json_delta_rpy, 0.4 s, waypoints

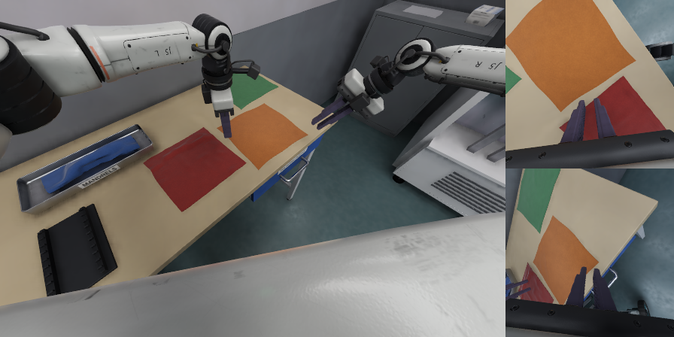R 541 -308 923, 27 46 -85, -44 -72 -53, 16. L 560 -1 921, 7 1 -100, -100 -3 -7, 20. Base. Head -10 56. Camera 141 -12 1309, 55 -10 -83, -17 -98 0

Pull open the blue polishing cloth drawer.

{"right": {"position": {"x": -86.9, "y": 7.9, "z": -39.8}, "rotation": {"roll": 2.2, "pitch": -1.4, "yaw": -17.0}, "grip": 0.22}, "left": {"position": {"x": -0.6, "y": -0.3, "z": 0.5}, "rotation": {"roll": 0.0, "pitch": -0.1, "yaw": 0.0}}, "head": {"pan": 0.0, "tilt": -0.2}}
